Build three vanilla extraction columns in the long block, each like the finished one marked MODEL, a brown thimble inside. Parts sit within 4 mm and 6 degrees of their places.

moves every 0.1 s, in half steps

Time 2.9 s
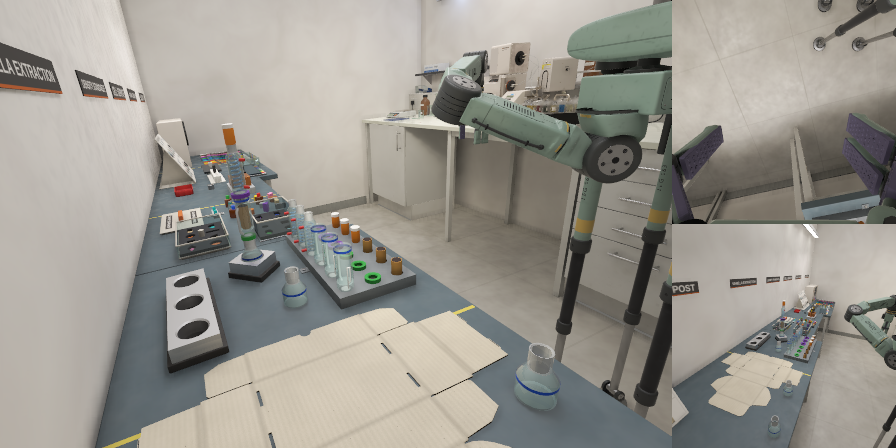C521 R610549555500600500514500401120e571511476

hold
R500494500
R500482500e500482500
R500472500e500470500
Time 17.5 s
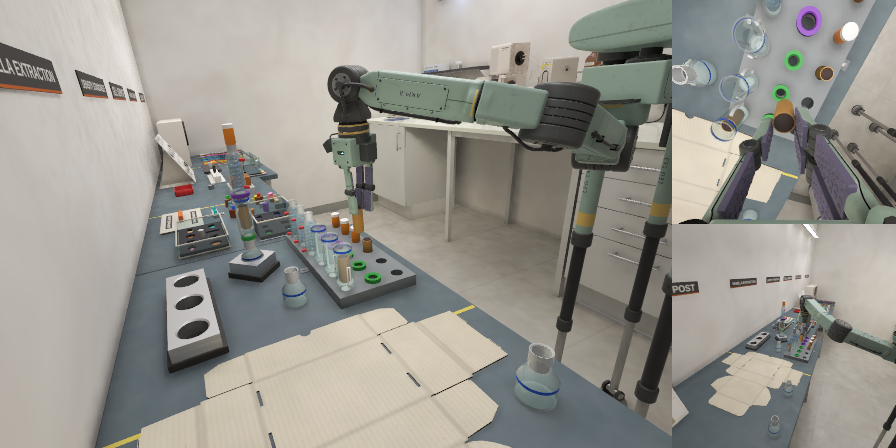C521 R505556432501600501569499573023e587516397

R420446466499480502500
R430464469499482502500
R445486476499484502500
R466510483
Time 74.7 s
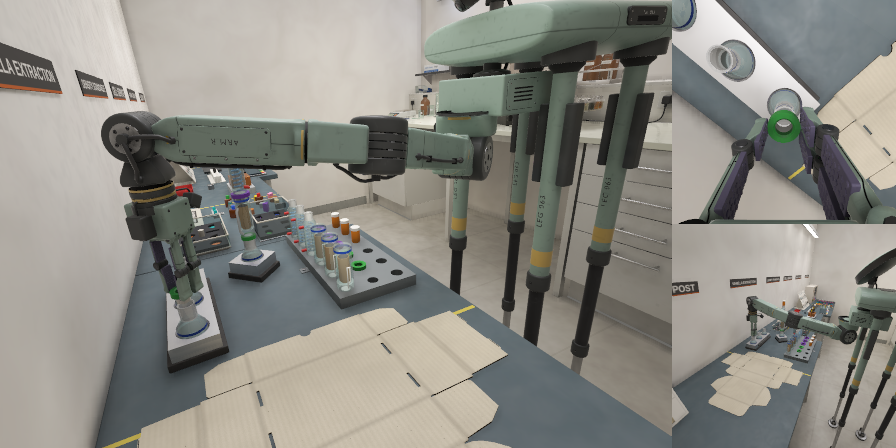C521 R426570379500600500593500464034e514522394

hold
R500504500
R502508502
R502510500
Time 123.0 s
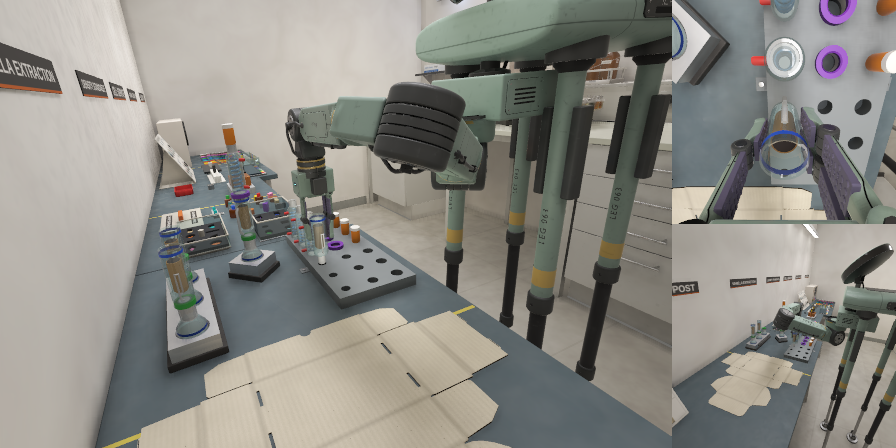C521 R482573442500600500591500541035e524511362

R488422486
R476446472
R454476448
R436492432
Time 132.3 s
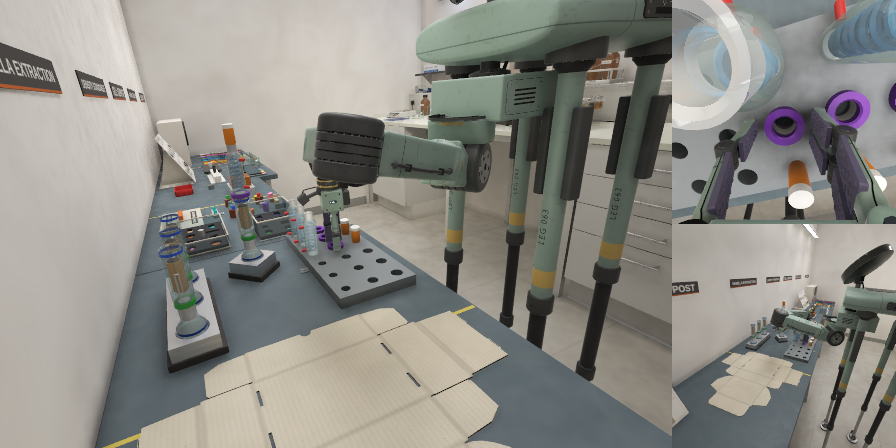C521 R490592464500600500485500599057e502519375

R500500500500500500482
hold
hold
hold
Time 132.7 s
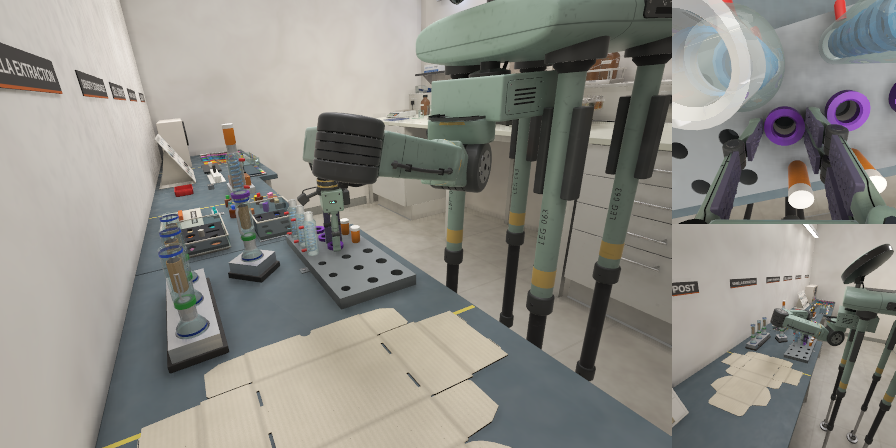C521 R490592464500600500485500599043e502519375

hold
hold
hold
R500500500500500500497
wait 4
R500478500
R498452498
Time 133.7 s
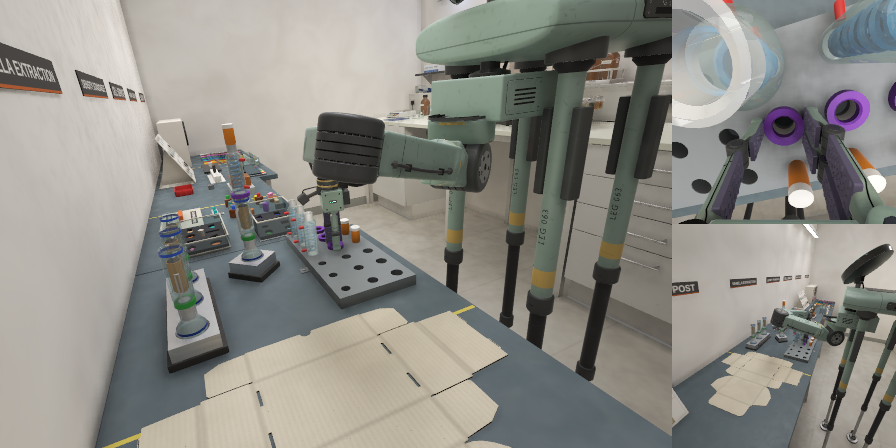C521 R490591464500600500485500599042e502518375

R496422490
R494404482500498500500
R488394468500496500500e542472478
R482400454500496500500
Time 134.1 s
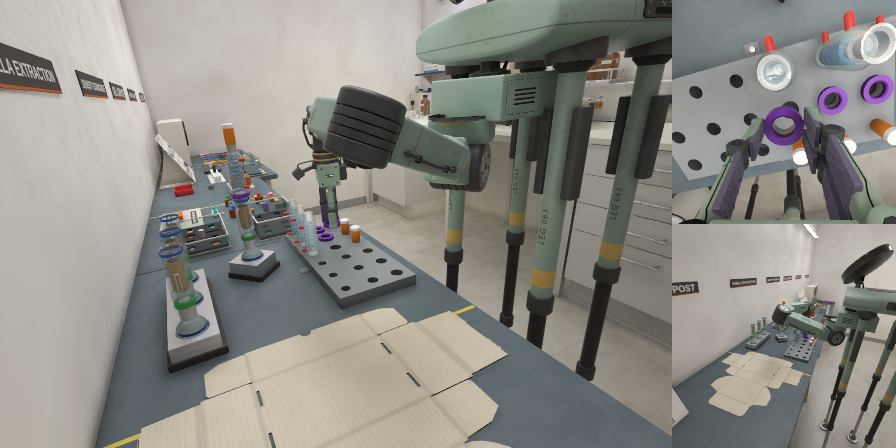C521 R489573460500600500483500599042e509512372

R472414436500494500500
R464432420498492498500
R458452408498490498500
R452468402500490500500
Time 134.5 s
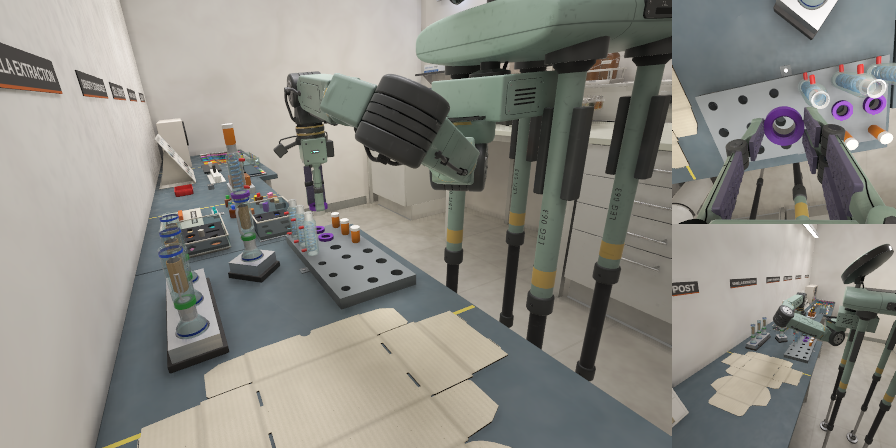C521 R482558445500600500478500598042e521511364

R448476400500490500500
R444478398498490500500e534520476
R440476400498488500500
R436474404498488500500e524488494
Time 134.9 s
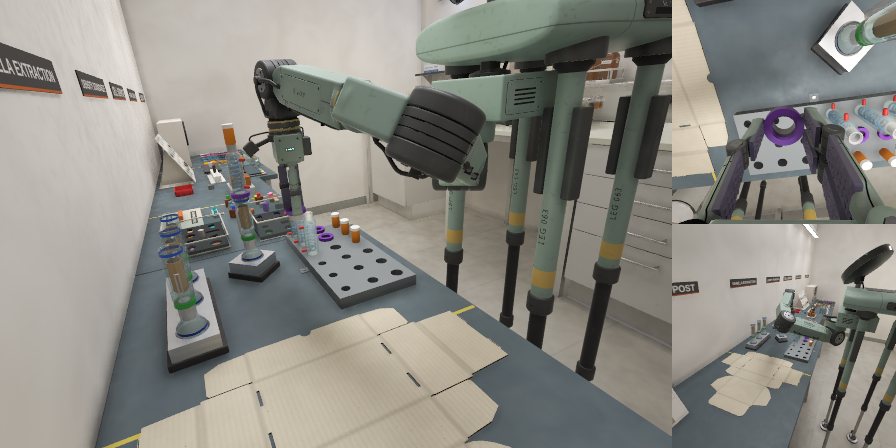C521 R471552424500600501471499596042e529515359

R432474408498490500500e522466504
R432472412498490502500
R426472410498490502500
R424474416498490502500
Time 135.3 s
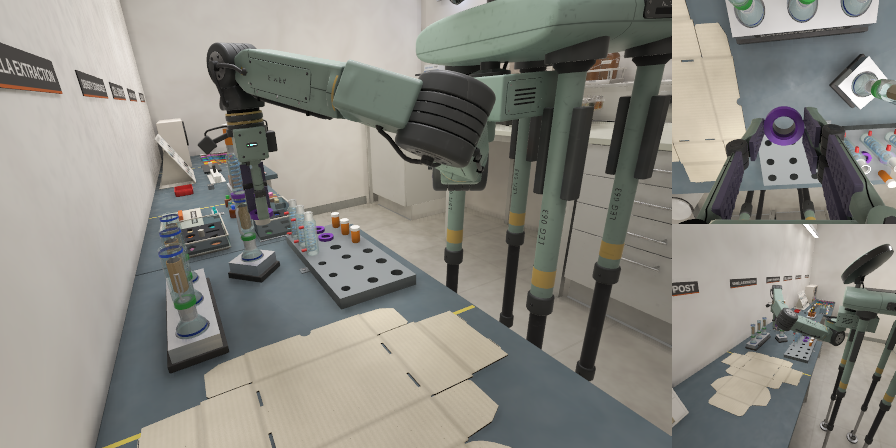C521 R457547406500600501464499593042e531510360

R418474418498488500500
R416472422498488500500
R414472424498490502500
R416476430498492502500
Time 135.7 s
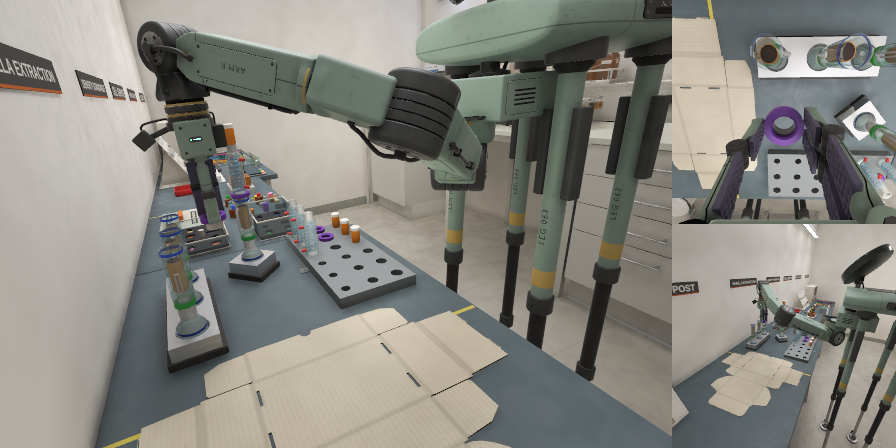C521 R440541389501600501457500590042e522508365

R426484442498492502500
R438494454498492502500
R460512472
R478528486
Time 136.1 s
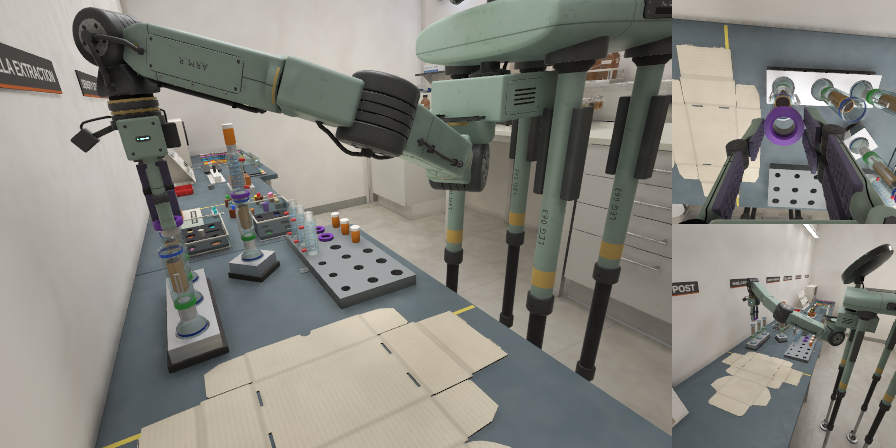C521 R428539379501600501453499588042e512508371

R492524496
R498510500
hold
R500500500
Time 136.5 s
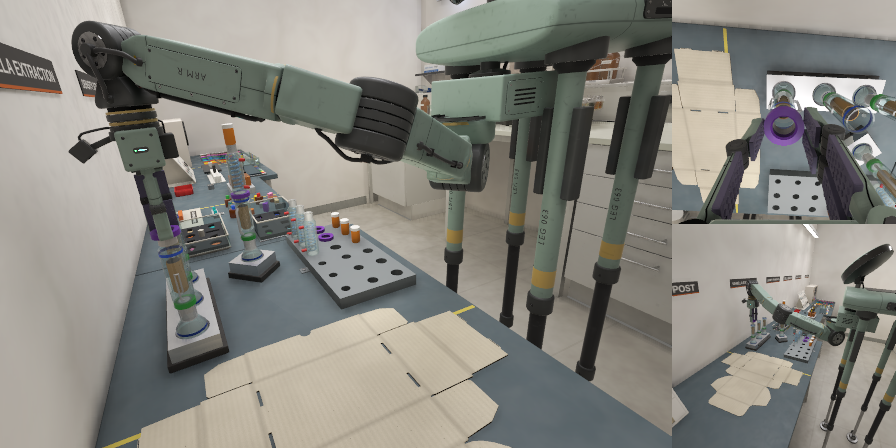C521 R427542379500600500453500588042e512510371

hold
R500506500
R500508500
R500510500
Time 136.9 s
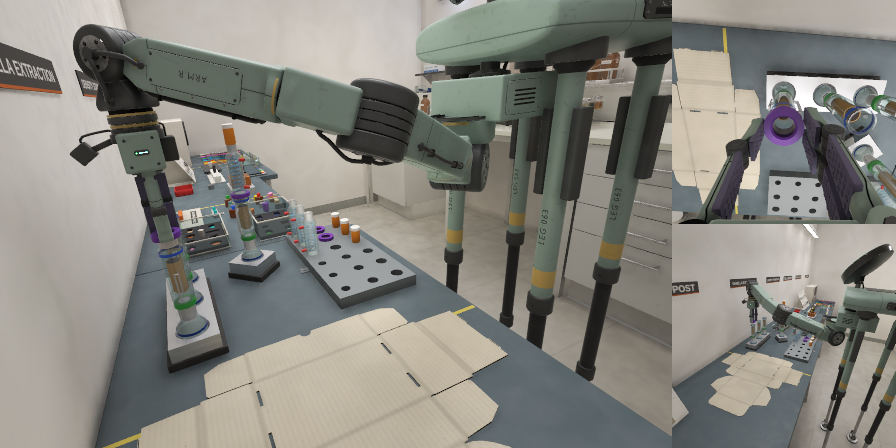C521 R427543379500600500453500588042e512510370

R500510500
R500512500
R500510500
R500510500
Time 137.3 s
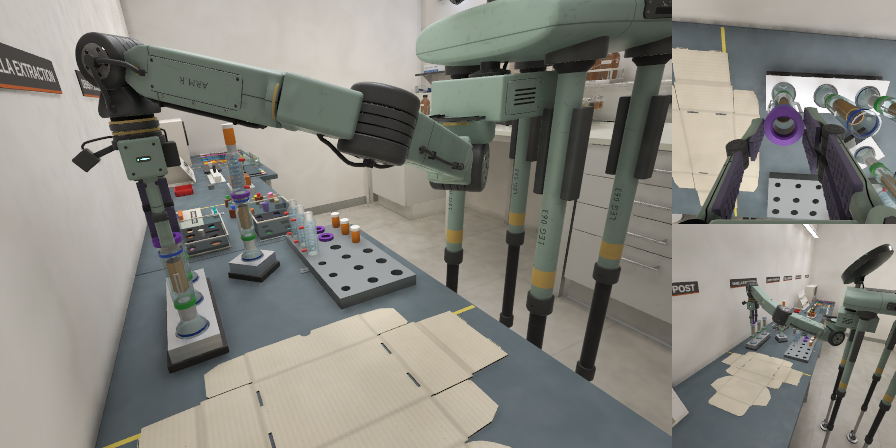C521 R427546379500600500453500588042e512511370

R500510500
R500510500
R500508500
R500506500
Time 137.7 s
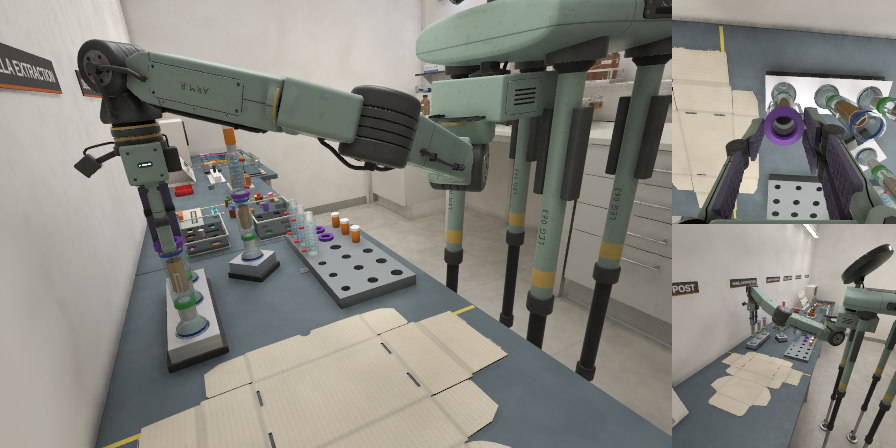C521 R427548379500600500453500588042e513512369

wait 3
R500498500
hold
hold
R500500500500500500513
hold
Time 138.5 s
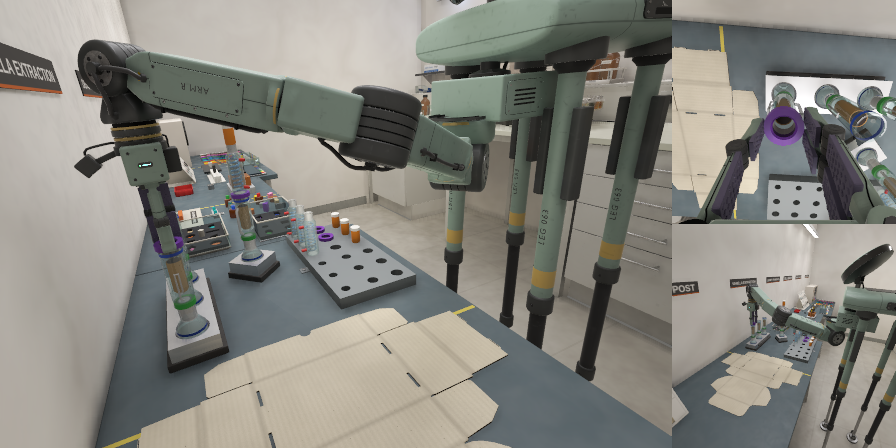C521 R427547379500600500453500588044e513512369

hold
hold
hold
hold
R500490500
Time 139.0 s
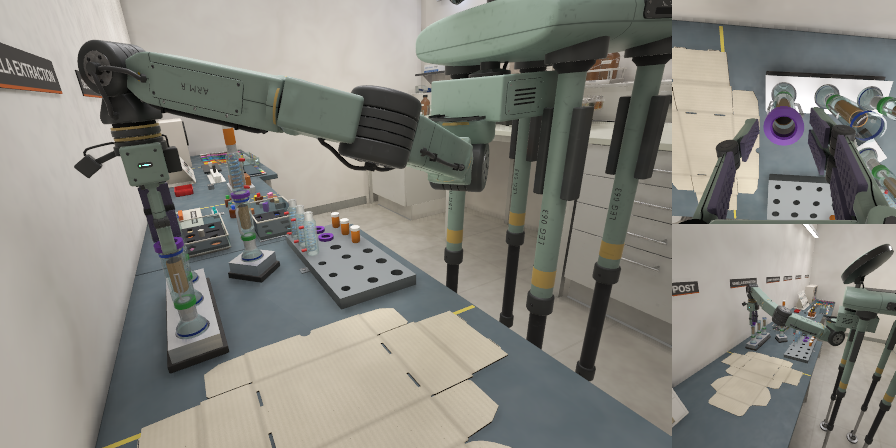C521 R427547379500600500453500588055e513512369

R500472502
R506460514500500500503
R516464528
R530478550
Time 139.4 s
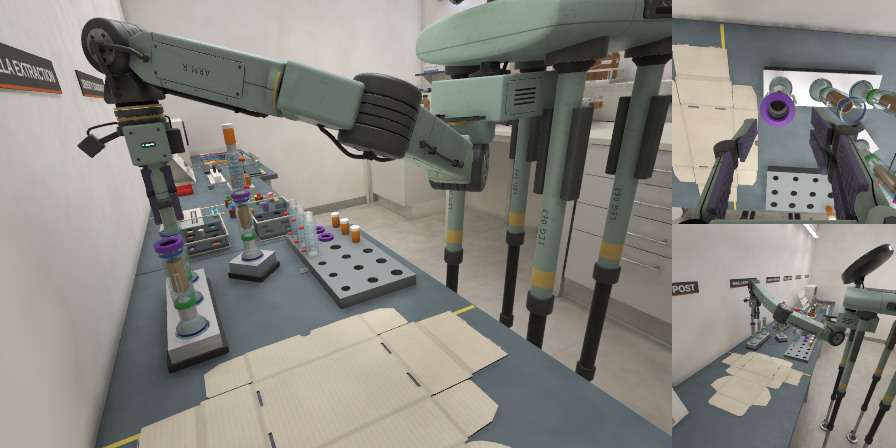C521 R429540383500600500453500588058e513509370

R542496572
R550510588500502500500
R554516596
R554516596502502498500e512504490
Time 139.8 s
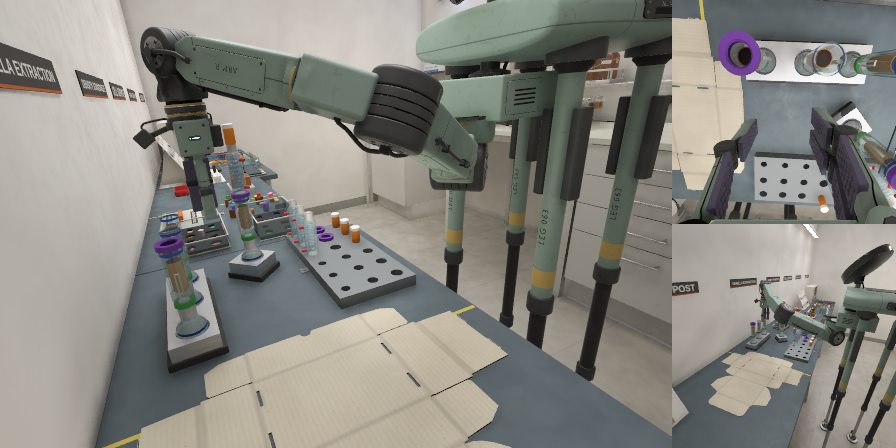C521 R438542398499600499453500588058e519507367

R554514598502502498500
R554516598502504498500
R556516598
R554514596502502500500
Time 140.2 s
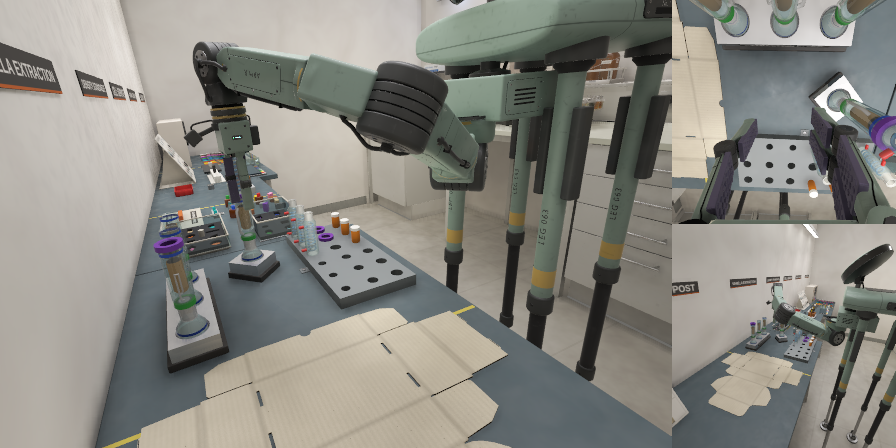C521 R450545420500600499455500589058e520507367

R554514596502502500500
R554514598
R554516598502502498500
R554516598
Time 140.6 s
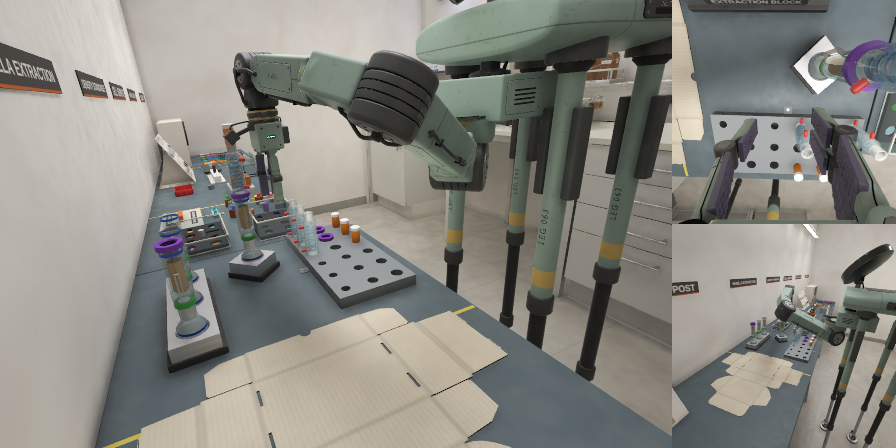C521 R461548440500600500456500590058e517504370

R552514596500502498500e458506526
R554516598500504500500e444520530
R552520596e448510536
R548532588e446516538
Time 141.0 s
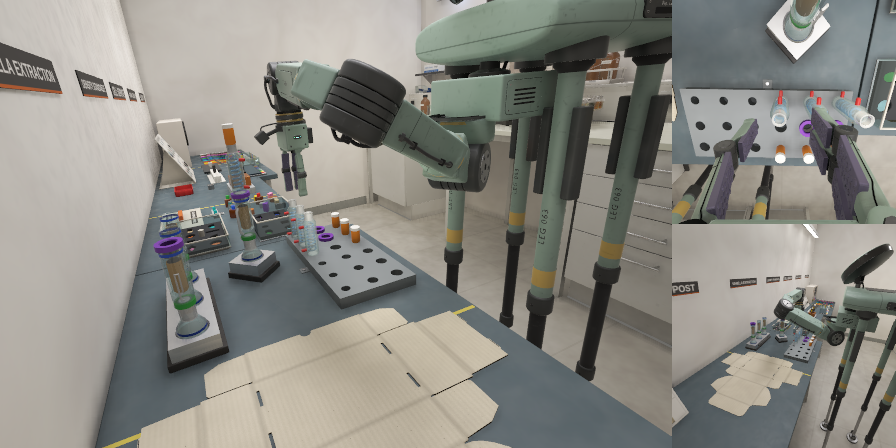C521 R472552460499600499458501591058e508504377

R548548584502502498500e440532540
R540570572e446536536
R532586558e456532532
R526596546
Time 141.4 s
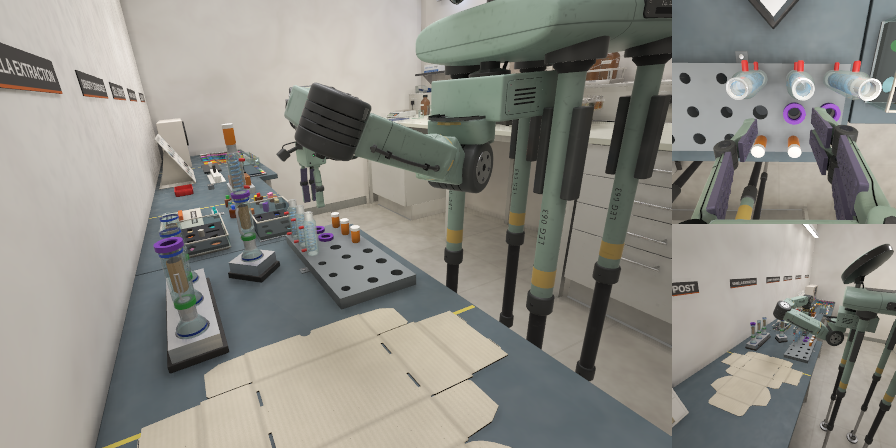C521 R480567474500600499459501591058e497510385

R520600538
R514588528
R512568520502502500500
R508544512
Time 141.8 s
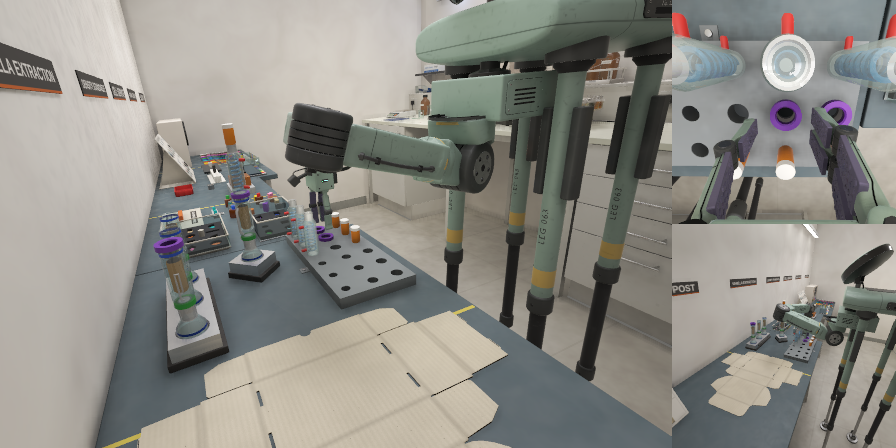C521 R483584479501600500459500591058e491516389

hold
R500504500
hold
hold
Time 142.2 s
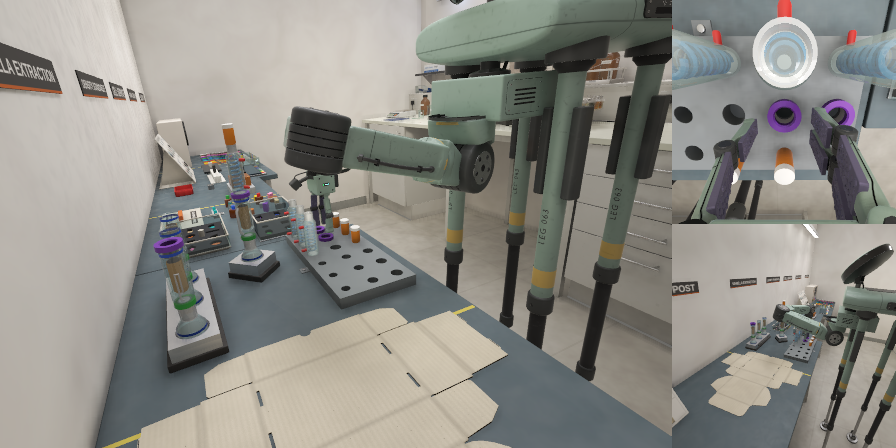C521 R483585480500600500460500591058e491517390

R498516500
R498532500
R500538500
R500530500
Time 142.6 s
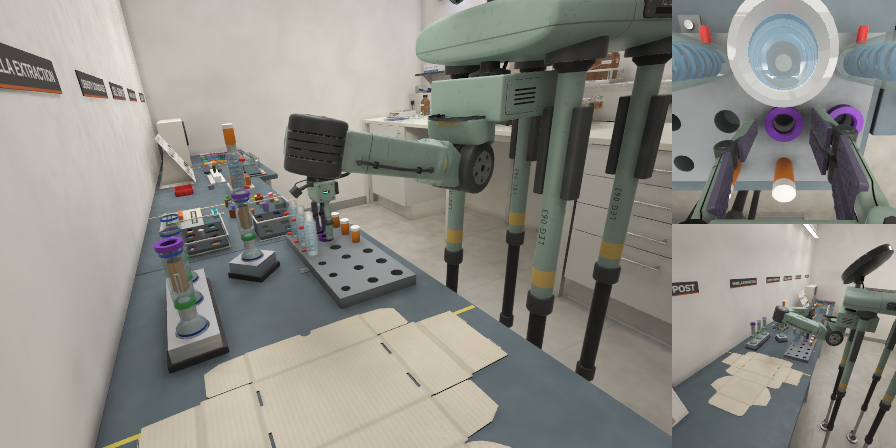C521 R483591480501600500460500591058e490519390

R500516498
R500504500
hold
R502500500500500500481
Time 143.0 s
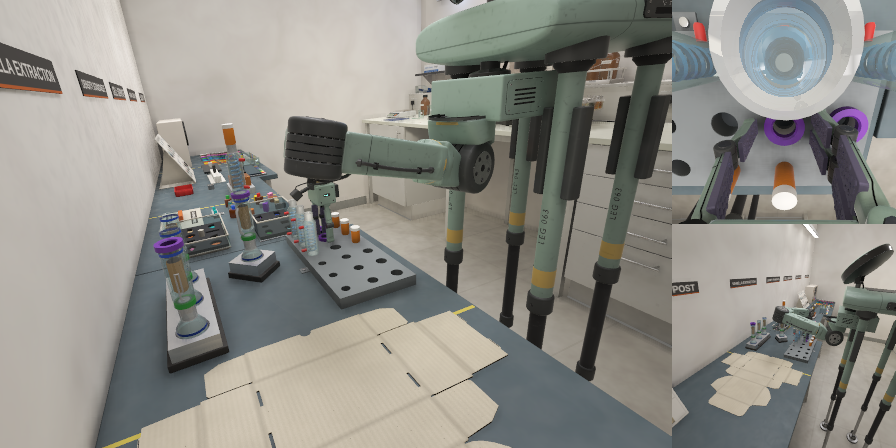C521 R483592480500600500460500591058e489520390

R500500500
hold
hold
hold
